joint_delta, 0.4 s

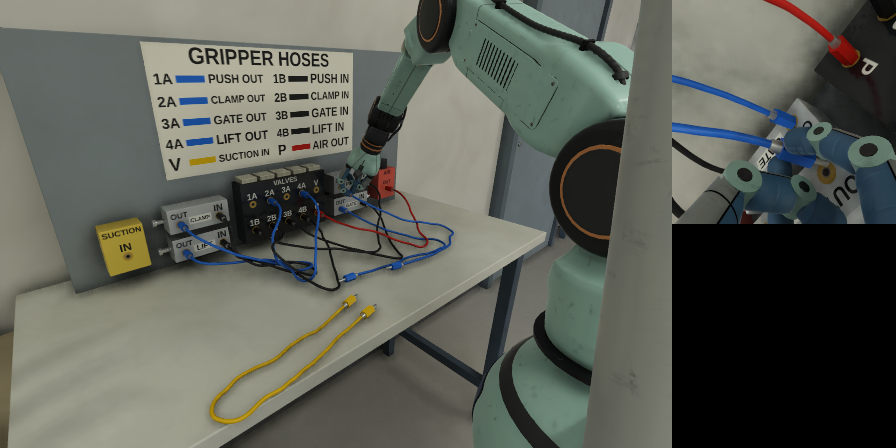R joints 25 49 70 30 35 -53, 665 -249 112, 45 6 -89, 89 11 45, 19, tips 0 28 100, 12 2 142, -12 3 142. Torso joints 281. Base. Camera -83 405 413, 72 -58 -37, -63 -78 -1

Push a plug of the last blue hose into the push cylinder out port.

R505514470492516508486i486499493m514498492 B500500500
